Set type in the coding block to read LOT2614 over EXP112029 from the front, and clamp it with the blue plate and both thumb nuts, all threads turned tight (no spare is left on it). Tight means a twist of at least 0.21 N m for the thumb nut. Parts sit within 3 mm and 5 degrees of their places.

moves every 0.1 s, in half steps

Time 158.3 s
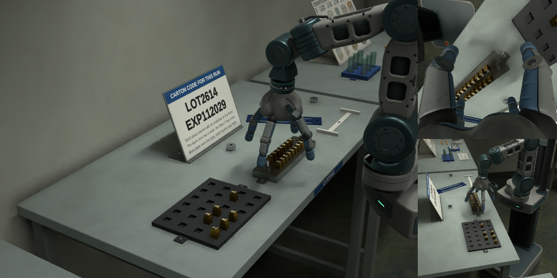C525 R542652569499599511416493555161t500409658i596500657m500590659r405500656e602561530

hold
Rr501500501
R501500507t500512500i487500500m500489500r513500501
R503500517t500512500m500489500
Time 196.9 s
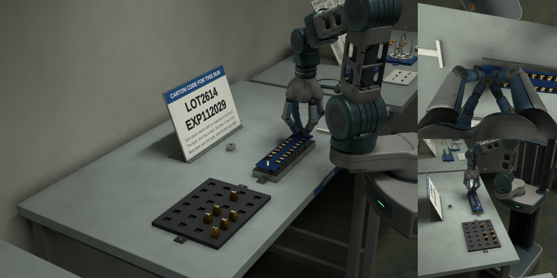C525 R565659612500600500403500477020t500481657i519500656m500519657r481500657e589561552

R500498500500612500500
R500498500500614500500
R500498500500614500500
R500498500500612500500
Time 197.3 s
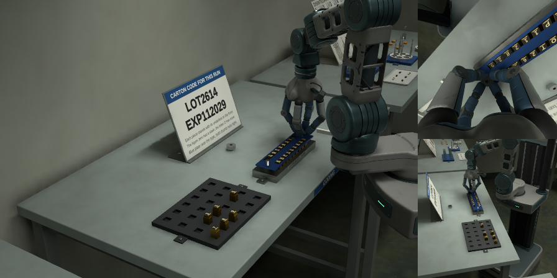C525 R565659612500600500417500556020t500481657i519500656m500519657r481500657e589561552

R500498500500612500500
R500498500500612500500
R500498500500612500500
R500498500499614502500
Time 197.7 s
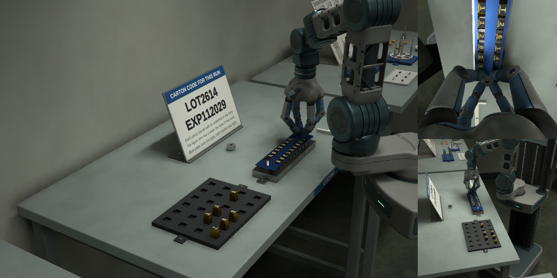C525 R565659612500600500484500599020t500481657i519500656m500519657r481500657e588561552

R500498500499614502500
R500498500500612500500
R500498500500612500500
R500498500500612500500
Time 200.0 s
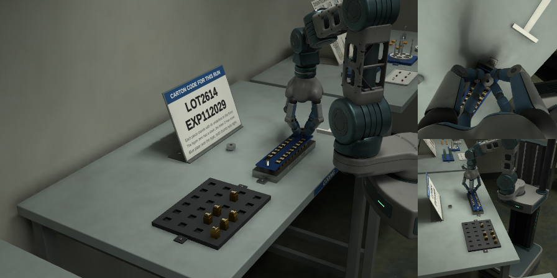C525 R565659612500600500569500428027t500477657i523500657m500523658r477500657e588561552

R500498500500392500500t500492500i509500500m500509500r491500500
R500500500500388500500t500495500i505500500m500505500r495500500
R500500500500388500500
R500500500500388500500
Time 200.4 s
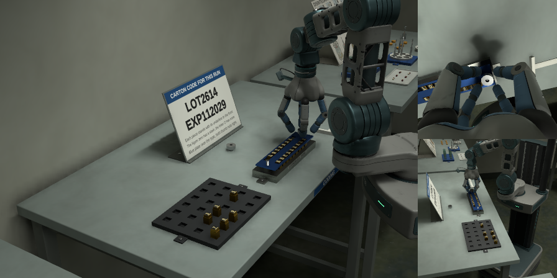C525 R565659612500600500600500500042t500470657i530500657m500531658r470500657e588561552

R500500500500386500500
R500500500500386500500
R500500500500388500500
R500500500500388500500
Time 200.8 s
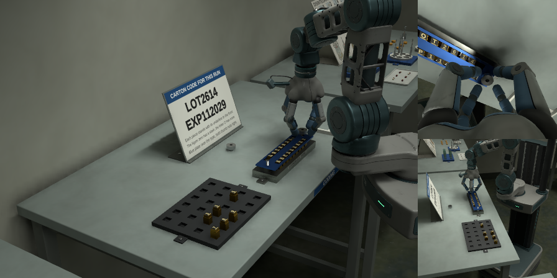C525 R565659612500600500568500573042t500470657i530500657m500531658r470500657e589561552

R500500500500388500500
R500500500500388500500
R500500500500388500500
R500500500500388500500
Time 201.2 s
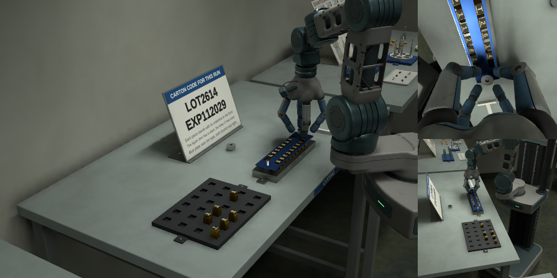C525 R565659612500600500493500600042t500470657i530500657m500531658r470500657e589561552

R500498500501388498500e496500500
R500500500501388498500
R501500498500388500500
R500500500500388500500
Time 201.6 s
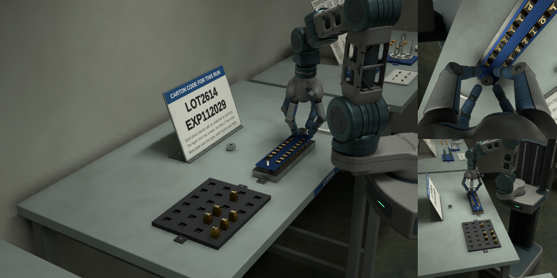C525 R565659611500600500422500563042t500470657i530500657m500531658r470500657e589561551

R500502500501386498500
R500502500501386498500
R500502500500388500500
R500502500500388500500t500504500i496500500m500495500r505500500
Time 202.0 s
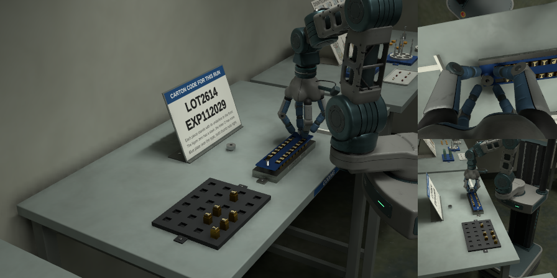C525 R565659612500600500401500485042t500470657i530500657m500531658r470500657e589561552

R500502500501388498500
R500502500501396498500t500504500m500495500
R500500500500434500500t500504500i496500500m500495500r505500500
R500500500500474500500t500504500i496500500m500495500r505500500
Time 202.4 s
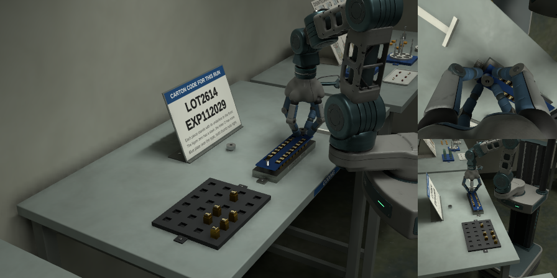C525 R565659612500600500433500425032t500474657i526500657m500525658r475500657e590562552

Rt500504500i496500500m500495500r505500500
Rt500504500i496500500m500495500r505500500
Rt500502500i496500500m500499500r500500499
R500500500500508500500t500501500i501500500m500498499r501500499
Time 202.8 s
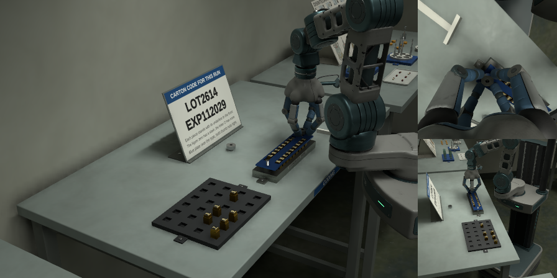C525 R565659612500600500435500424026t500478658i523500657m500522658r478500658e590562552

R500500500500546500500t500511494i484500492m500482490r518500491
R500500500500588500500t500521489i470500482m500467480r533500481
R500500500500608500500t500522487i468500480m500465478r534500479
R500498500500612500500t500524486i465500477m500463475r536500476
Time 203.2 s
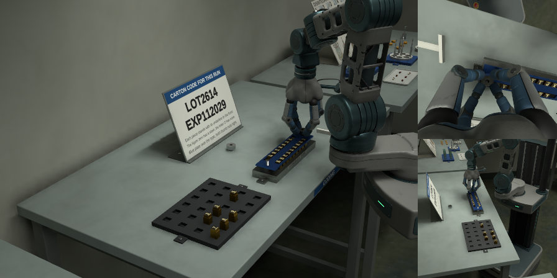C525 R565660612500600500406500467022t500479657i521500656m500520657r480500657e589561552

R501498498499614502500t500526484i462500473m500461471r539500472
R501498498499614502500t500527483i460500471m500459469r540500470
R501498498500612500500
R501498498500612500500i461500471
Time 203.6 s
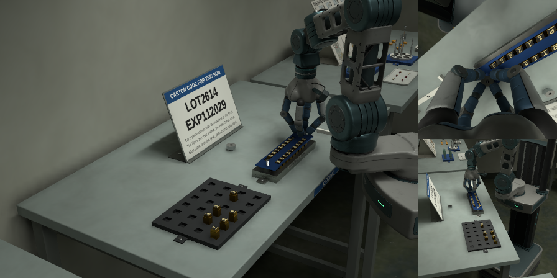C525 R565660612500600500412500547021t500480656i520500656m500520657r481500656e589561552

R500498500500612500500
R500498500500612500500
R500498500500612500500
R500498500499612502500
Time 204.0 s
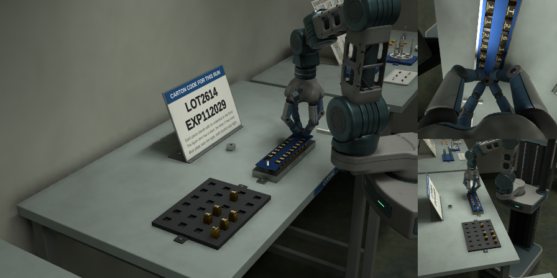C525 R565660612501600500474500597020t500480656i520500656m500519657r481500656e588561552

R500498500499612502500
R498498499500614500500
R498498499500614500500
R500498500500612500500
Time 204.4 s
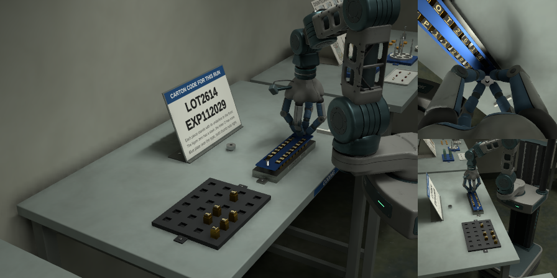C525 R565660612500600500554500584020t500480656i520500656m500519657r481500656e588561552

R500498500500612500500
R500498500502612501500
R500498500501612503500
R500498500501614503500
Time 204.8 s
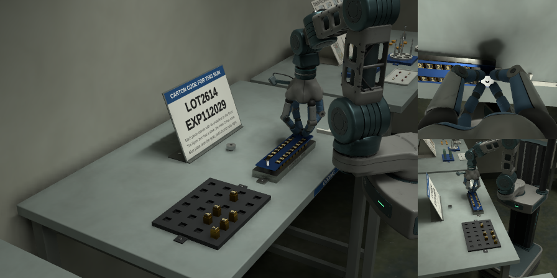C525 R565660611500600500598500519020t500480656i520500656m500519657r481500656e588561552

R500498500500614500500
R500498500500612500500
R500498500500612500500
R500498500500606500500
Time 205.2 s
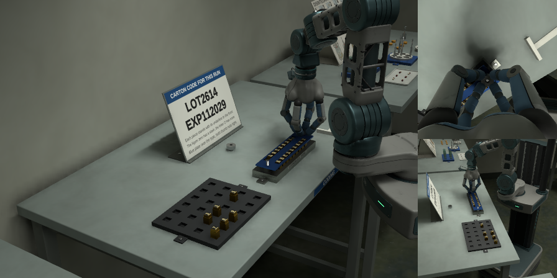C525 R565660611500600500581500441020t500480656i520500656m500519657r481500656e588561552

R500498500500568500500
hold
Rt500523486i463500474m500462472r537500474
Rt500518490i470500481m500468480r530500481
Rt500513493i478500487m500476486r522500487
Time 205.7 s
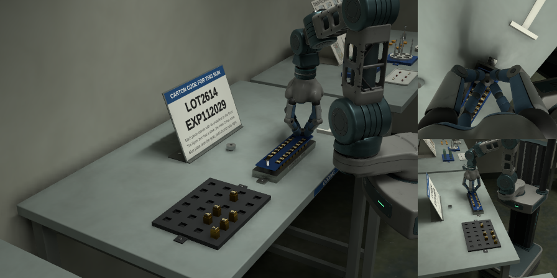C525 R565660611500600500560500420021t500480656i520500656m500520657r481500656e588561552

Rt500505498i492500496m500492496r508500496
R500496500t500499500i501500500m500501500r499500500
Rt500497500i503500500m500503500r497500500
R500496500500494500500t500496500i504500500m500504500r496500500
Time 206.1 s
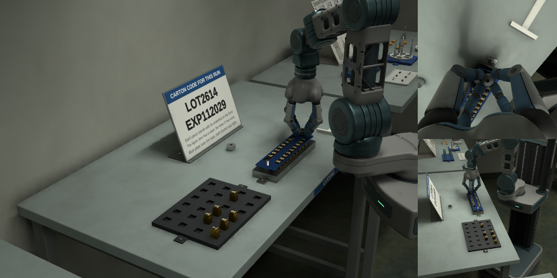C525 R565660611500600500560500420026t500478656i523500657m500522657r478500657e588561552

R500496500500456500500t500492500i507500500m500509500r491500500
R500496500500412500500m500508500
R500498500500392500500t500496501m500505500r494500501
R500498500500388500500t500499501
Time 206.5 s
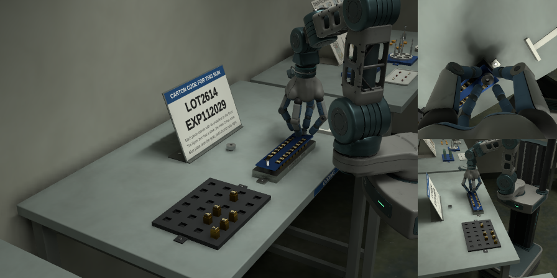C525 R565659612500600500592500460041t500470657i529500657m500530657r471500657e588561552

R500500500500388500500
R500500500500386500500
R502500501500388500500
R502500501500388500500
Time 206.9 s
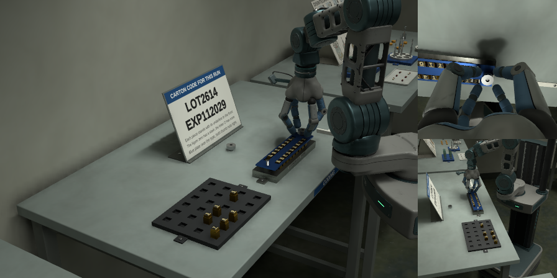C525 R565659612500600500592500540041t500470657i530500657m500530657r470500658e589561552

R500500500500388500500t500499500
R500500500500388500500
R500500500500388500500
R500500500500386500500
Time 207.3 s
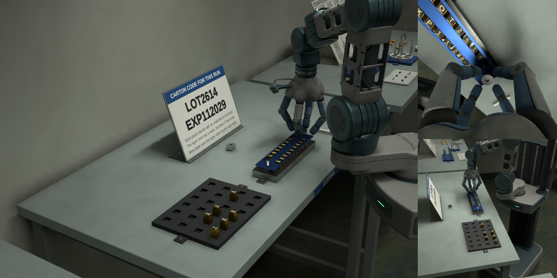C525 R565659612500600500533500594041t500470657i530500657m500530657r470500658e589561551

R500500500500388500500
R500500500501388498500e494500499
R500500500501388498500
R499500497500388500500
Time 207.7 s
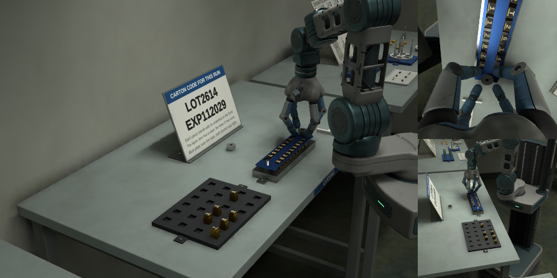C525 R565659611500600500453500588042t500470657i530500657m500530657r470500658e588561551

R499500502500388500500
R499500502501388498500
R500500500501388498500
R500502500500388500500
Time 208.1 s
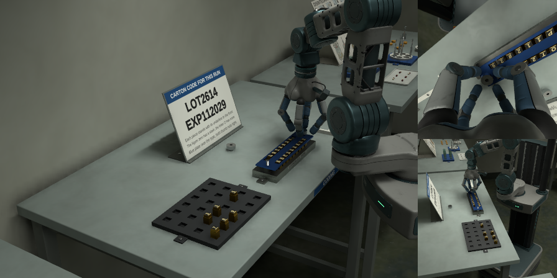C525 R565659611500600500403500526042t500470657i530500657m500530657r470500658e589561551

R502504501500388500500
R500504500501386498500t500505500i496500501m500495500r506500500
R500502500501386498500
R500500500500396500500t500505500
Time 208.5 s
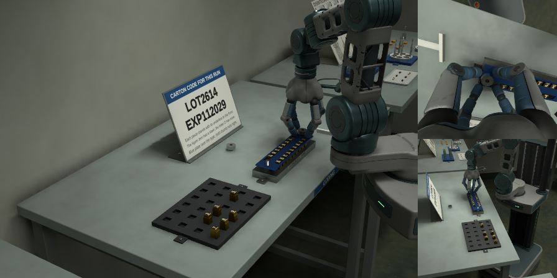C525 R565660612500600500416500446035t500473657i528500658m500527657r473500658e589561552

R500500500500434500500t500505500i495500500m500495500r506500500
Rt500505500i494500500m500495500r506500500
R500500500500496500500t500505500i494500500r506500500
Rt500505500i494500500m500495500r506500500
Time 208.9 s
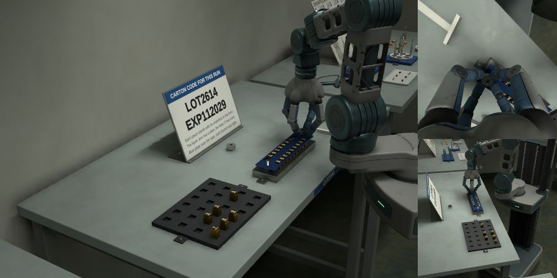C525 R565660612500600500435500424025t500478658i522500658m500522657r479500658e589562552

Rt500501500i499500499m500498500r501500499
R501500498500508500500t500510495i483500491m500484492r518500491
R501500498500546500500t500521487i467500479m500468480r533500478
R500500500500588500500t500528481i458500468m500458468r543500467
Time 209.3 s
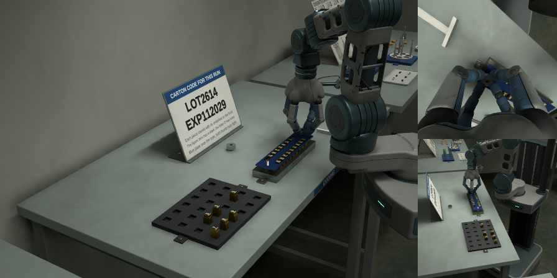C525 R565660612500600500425500433020t500481657i520500657m500520657r481500658e589562552

R500498500500608500500i459500469m500460469
R500498500500612500500t500526483
R500498500500612500500
R500498500500612500500
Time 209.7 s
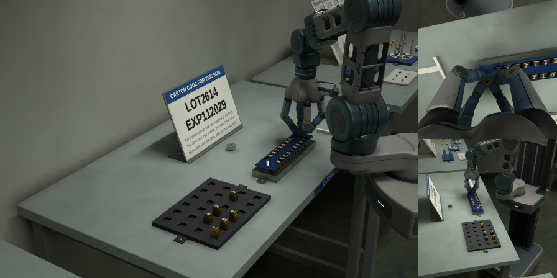C525 R565660612500600500400500507019t500481656i519500657m500519657r481500657e589561552

R500498500500614500500
R500498500499614502500
R500498500499612502500
R500498500500612500500
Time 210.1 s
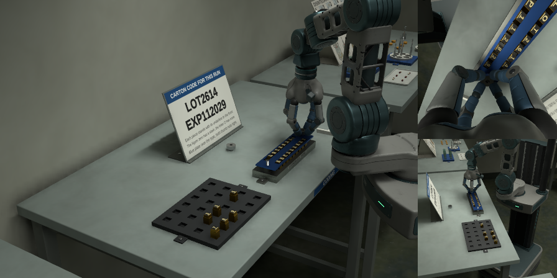C525 R565660612500600500438500578019t500481656i519500657m500519657r481500657e588561552

R498498499500612500500
R500498500500612500500
R500498500499612502500
R500498500499614502500
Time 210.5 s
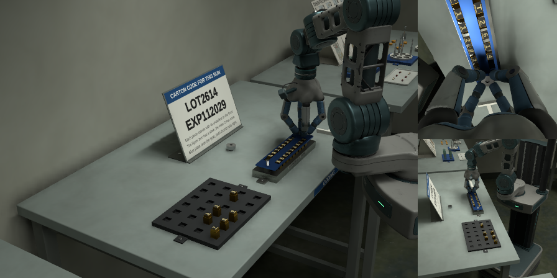C525 R565660612500600500515500599019t500481656i519500657m500519657r481500657e588561552

R500498500500614500500
R500498500500612500500
R500498500500612500500
R500498500500612500500
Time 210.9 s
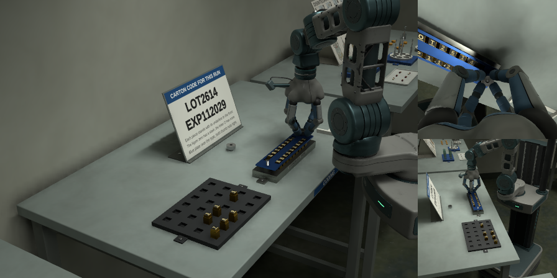C525 R565660611500600500583500556019t500481656i519500657m500519657r481500657e588561552

R500498500500614500500
R500498500502614501500
R500498500502612501500
R500498500501612503500
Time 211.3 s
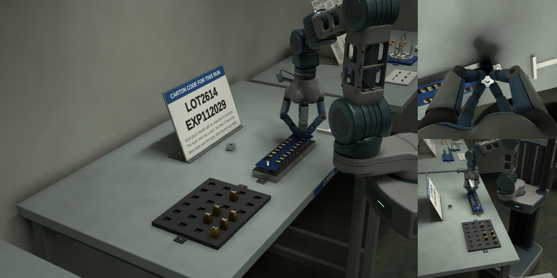C525 R565660612500600500597500478019t500481656i519500657m500519657r481500657e588561552

R500498500499612502500
R500498500500606500500
R500498500500568500500
hold
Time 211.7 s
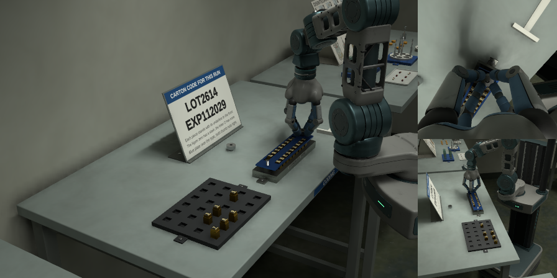C525 R565660612500600500561500420019t500481656i519500657m500519657r481500657e588561552

hold
hold
R500496500t500514493i477500487m500478487r523500486
Rt500501500i499500500m500501500r499500500
Rt500498500i502500500m500502500r498500500
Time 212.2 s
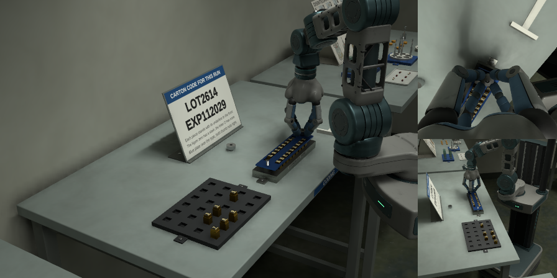C525 R565660612500600500560500420022t500480657i521500657m500521657r480500658e588561552

R500496500500494500500t500496500i504500500m500504500r496500500
R500496500500456500500t500491500i509500500m500508500r491500500
R500496500500412500500t500490500i509500499m500509500r490500499
R501496498500392500500t500494501i507500500m500506500r493500500
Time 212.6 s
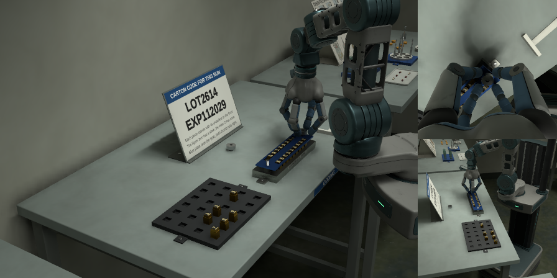C525 R565659612500600500587500451039t500471657i529500657m500529657r471500657e588561552

R500498500500388500500i503500500
R500500500500388500500
R500500500500388500500
R500500500500388500500
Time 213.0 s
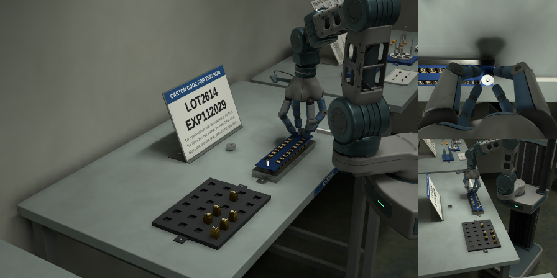C525 R565659612500600500595500530041t500470658i530500657m500530657r470500657e588561552

R500500500500386500500
R500500500500386500500
R500500500500388500500
R500500500500388500500
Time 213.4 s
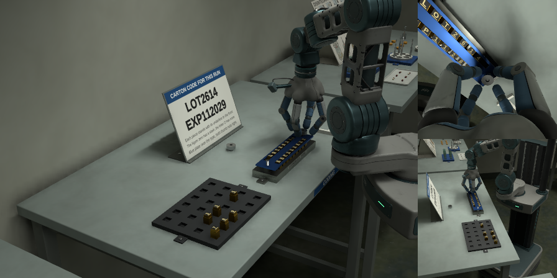C525 R565659611500600500542500591041t500470658i530500657m500530657r470500657e589561552

R502500501500388500500
R500500500500388500500
R500500500500388500500
R500500500500388500500
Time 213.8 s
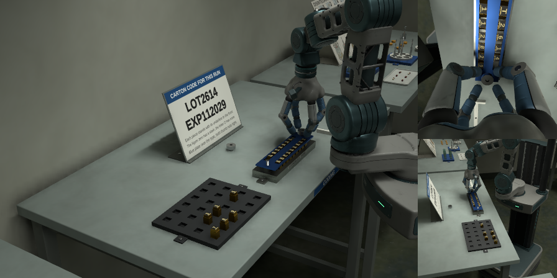C525 R565659612500600500462500593041t500470658i530500657m500530657r470500657e589561552

R500500500501388498500e495498497
R500500500501388498500
R501500498500388500500
R501500503500388500500
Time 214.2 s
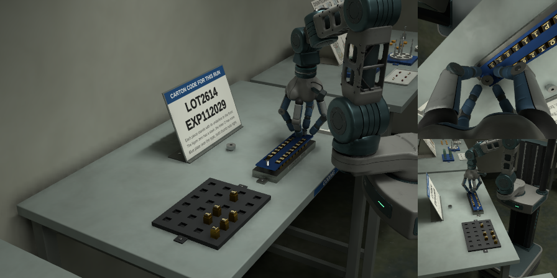C525 R565659612500600500407500536041t500470658i530500657m500530657r470500657e588561552

R499500502500388500500
R498498499500388500500
R500500500500388500500
R500502500501388498500
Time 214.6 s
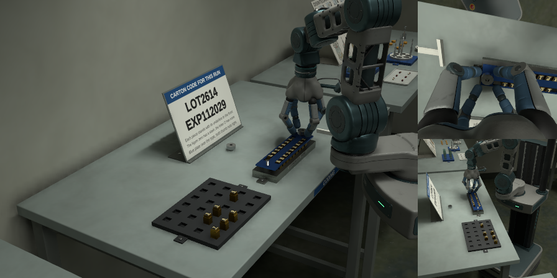C525 R565659612500600500410500456041t500470658i530500657m500530657r470500657e589561552

R500502500501388498500
R500502500500388500500
R500504500500388500500t500505500i495500500m500496500r505500500
R500502500500386500500
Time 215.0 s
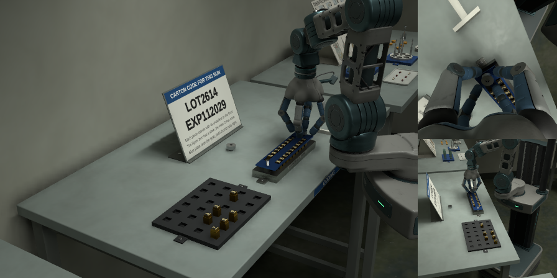C525 R565660612500600500471500404037t500473658i529500657m500528657r471500657e589562552

R500500500500394500500t500505500r505500500
R500500500500434500500t500505500i495500500m500496500r505500500
R500500500500476500500t500505500i495500500m500496500r505500500
Rt500505500i495500500m500496500r505500500
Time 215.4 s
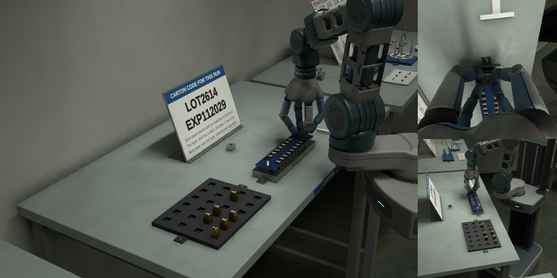C525 R565660612500600500511500401027t500478658i523500657m500524657r477500658e590562553

Rt500501500i495500500m500496500r505500500
Ri499500500m500496501r505500500
R501500498500508500500t500503499i498500499m500499500r502500499
R500500500500546500500t500514494i482500491m500484492r518500491
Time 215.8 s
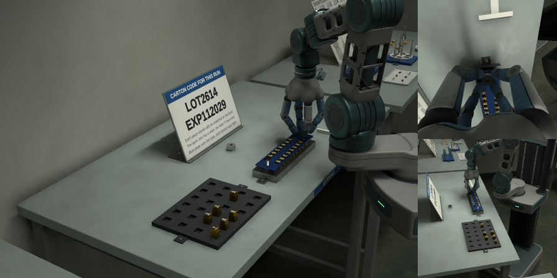C525 R565659612500600500505500400024t500479658i522500658m500522658r479500658e590562552

R500502500500588500500t500522488i469500481m500472482r530500481
R501500498500610500500t500524486i466500478m500469479r533500478
R501500498500614500500t500525484i464500475m500466476r535500475
R501498498500614500500t500527483i461500472m500463474r538500472
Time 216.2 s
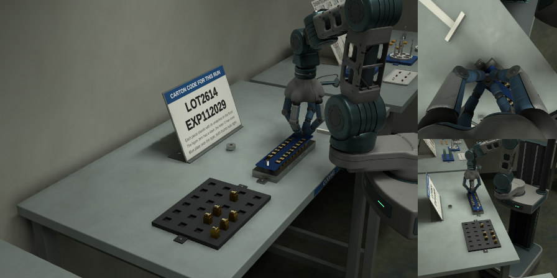C525 R565660612500600500433500426019t500481657i520500657m500520656r481500657e589562552

R501498498500614500500t500528482i460500470m500462472r540500470
R501498498500614500500m500462471
R498498499500614500500
R498498499499614502500
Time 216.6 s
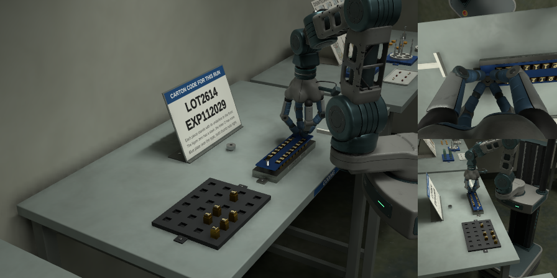C525 R565660612500600500400500500019t500481657i520500657m500519656r482500657e589561552

R498498499499614502500
R498498499500614500500
R498498499500614500500
R498498499500614500500
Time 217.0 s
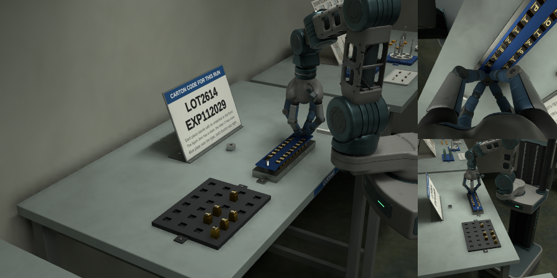C525 R565660612500600500433500574019t500482657i520500657m500519656r482500657e589561552

R498498499500614500500
R498498499500614500500
R500498500502614501500
R499498502502614501500
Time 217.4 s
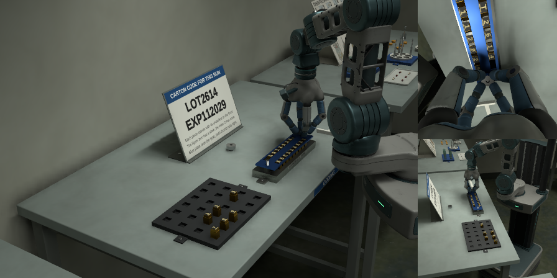C525 R565660611501600500509500600019t500482657i520500657m500519656r482500657e588561552

R499498502501610503500t500525484i463499473m500464474r537499472
R499498502499596502500t500526483i462499472m500463473r538499471
R499498502500580500500t500527482i460499470m500462471r540499469
R499498502500572500500t500527483
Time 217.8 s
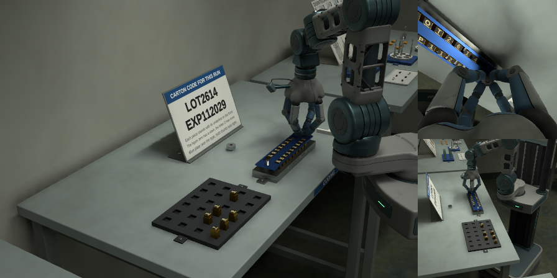C525 R565660611500600500567500574019t500482656i519500656m500520656r481500657e588561552

R500498500502566501500
R500498500500544500500
R499498502500520500500
hold
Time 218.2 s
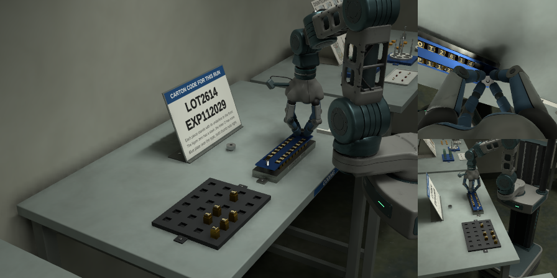C525 R565660611500600500582500557019t500482656i519500656m500520656r481500657e588561552

hold
Rt500514493i478500488m500478488r522500487
R502496501t500499500i500500499m500501500r499500500
Rt500498500i502500500m500502500r498500500
R500496500t500496500i504500500m500504500r496500500
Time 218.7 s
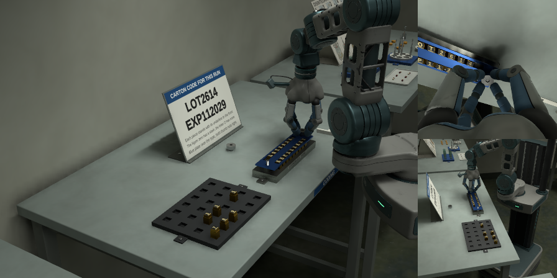C525 R565659611500600500583500556025t500479657i522500657m500522657r479500657e588561552

R499488502t500492500i508500500m500508500r491500500
R496478500500500500500t500497500i502500500m500503500r497500500
R487472500500492500500t500494500i505500500m500505500r494500500
R474472498500482500500
